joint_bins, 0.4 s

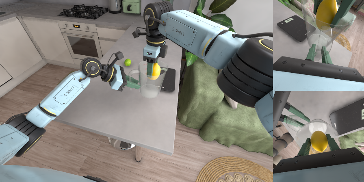R joints 89 -14 -81 37 -98 95 -31, 535 80 207, 0 0 -100, 99 -14 0, 53. L joints 25 34 -22 106 -109 66 -31, 498 140 142, 40 -71 -58, -87 -49 1, 22. Torso joints 411. Camera 98 22 534, 66 19 -72, 28 -96 0

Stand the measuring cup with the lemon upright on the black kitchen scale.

112 128 120 125 122 112 126 112 128 128 128 128 128 128 128 0 128
